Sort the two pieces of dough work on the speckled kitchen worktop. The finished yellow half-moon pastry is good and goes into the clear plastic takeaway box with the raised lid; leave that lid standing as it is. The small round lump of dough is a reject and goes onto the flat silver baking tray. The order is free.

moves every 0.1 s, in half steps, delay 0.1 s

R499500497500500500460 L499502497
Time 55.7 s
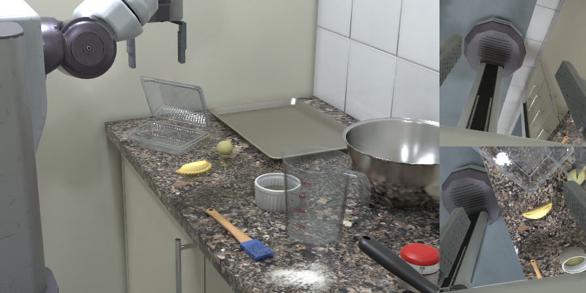C521 R465600645500600500592500540104e498515594 L358589634500600500592500540104e334514577

R511502493502496501460
R531504489504492501460e518496472
R557508481505486504460e528492450 L499500496
R578510476506480506463e540502438
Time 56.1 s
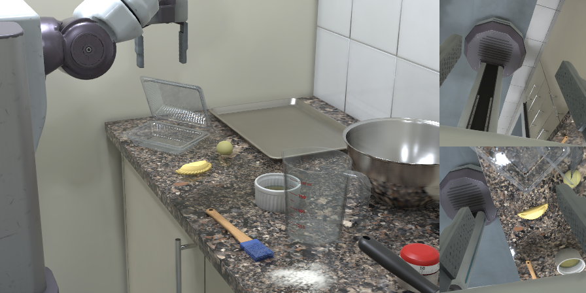C521 R473601643498600502589501546076e501515589 L358589634500600500592500540104e334514577

R589522475508476507500e557526437
R590536478511474506500e564546444
R584554482511472506500e559556451
R576568488511472506500e552558461
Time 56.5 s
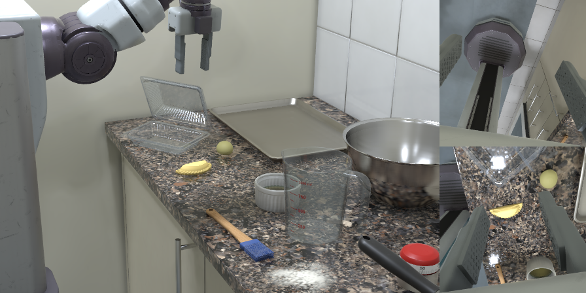C521 R491609639491599508578502562052e514523577 L358589634500600500592500540104e334514577

R566580493509474505500
R554586497509476505500
R547592499509476505500
R540592501509478505500
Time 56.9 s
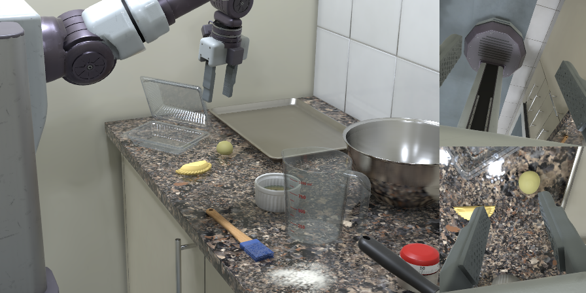C521 R501625639486598511568501573052e521534573 L357589634500600500592500540104e333514577

R531582502507482504500
R523562501506486502500
R513538500504492501500
R505516498
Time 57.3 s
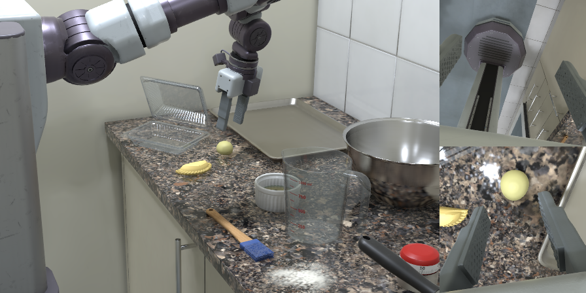C521 R506638640482597513560501580052e523541575 L358589634500600500592500540104e333514577

hold
hold
hold
hold
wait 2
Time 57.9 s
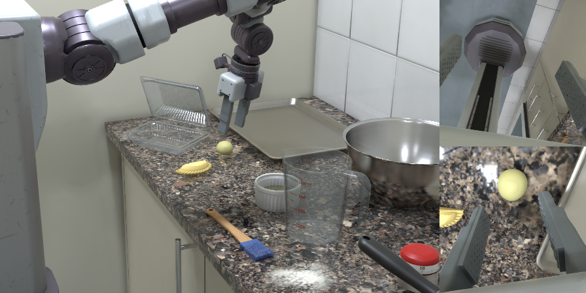C521 R506638640482597513560500580052e523541574 L358589634500600500592500540104e333514577

R498500495
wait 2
R498502499
R492518504
R485536507
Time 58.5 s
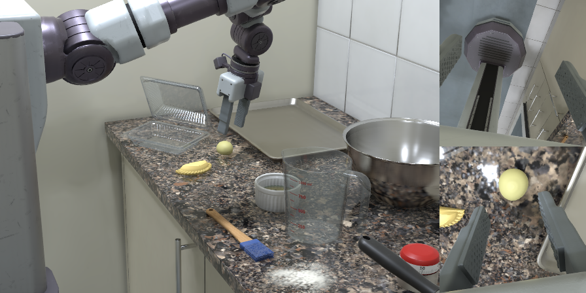C521 R506639640482597513560500580052e523542575 L358589634500600500592500540104e333514577

R484546509
R487548508
R488544504
R489538502503498499490
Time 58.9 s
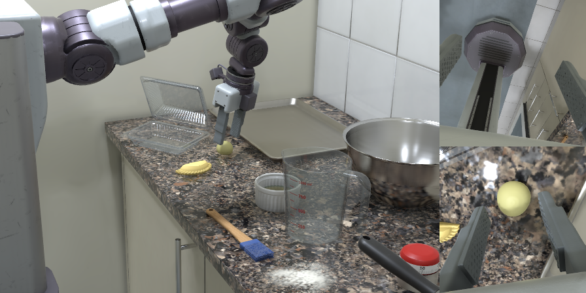C521 R503649642482597513560500580052e524548579 L358589634500600500592500540104e333514577

R494526500
R498516499500500500486
R499508497
R499504497500500500497
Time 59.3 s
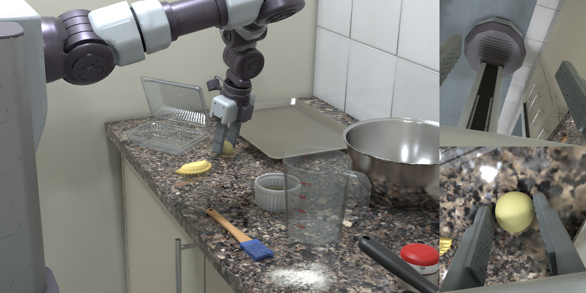C521 R502652642482597513559500580038e524550581 L358589634500600500592500540104e333514577

R499502497
R499502497500502500500
hold
hold
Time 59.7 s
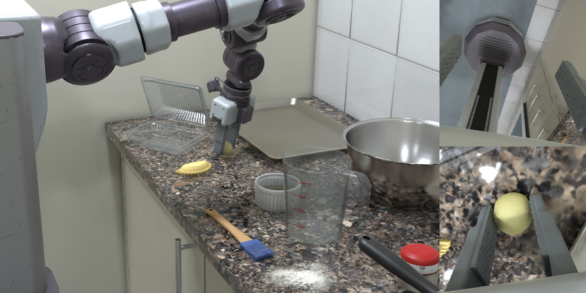C521 R502653642482597513560500580035e524550581 L358589634500600500592500540104e333514577

hold
R501486498500498500500
R503472499500496500500
R508462503500492500500
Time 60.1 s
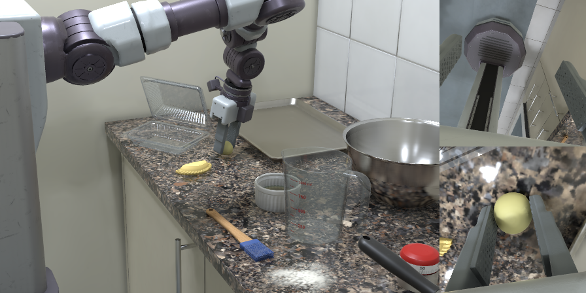C521 R503650642482597513559500581035e524549580 L358589634500600500592500540104e333514577

R511462504500486500500
R513470505502484501500
R511482504502486501500
R506492500500492500500
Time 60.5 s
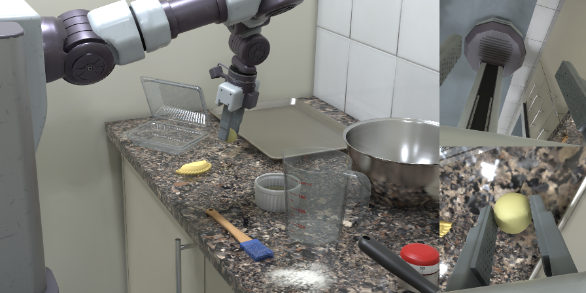C521 R505644644480597512551500586035e523547580 L358589634500600500592500540104e333514577

hold
hold
hold
R519500506501492498500
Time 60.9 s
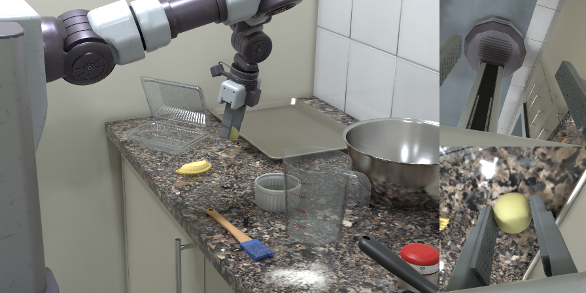C521 R505644644480597511550500587035e523547580 L358589634500600500592500540104e333514577

R539500515501484498500
R564498528500476500500
R577498535500470500500
R570500530500472500500
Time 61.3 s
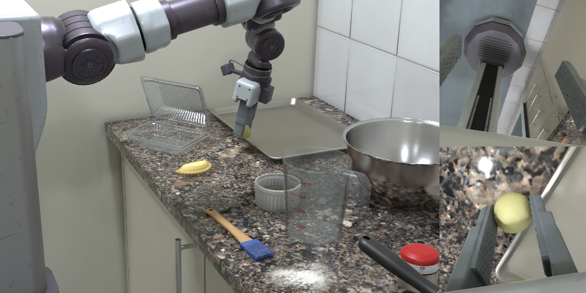C521 R519643650479597507534500594035e521551587 L358589634500600500592500540104e333514577

R555502523500478500500
R547498518501482498500
R547498518503482499500
R548508521501480498500
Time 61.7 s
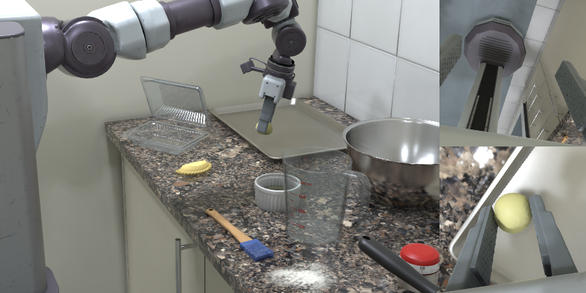C521 R528643655477597505521500598035e516552597 L358589634500600500592500540104e333514577

R552520522501480498500
R539532515501484498500
R521540505500492500500
R507534498
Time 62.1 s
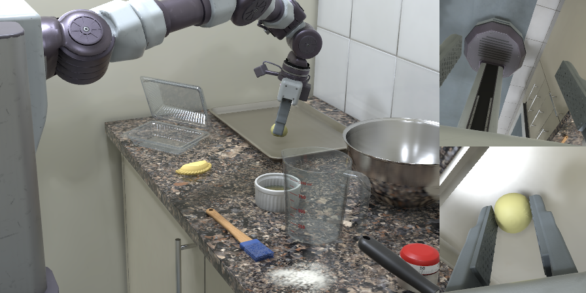C521 R535650658477597502511501599035e510556607 L358589634500600500592500540104e333514577

R503522497501500498511
R501510498
R499504497
hold
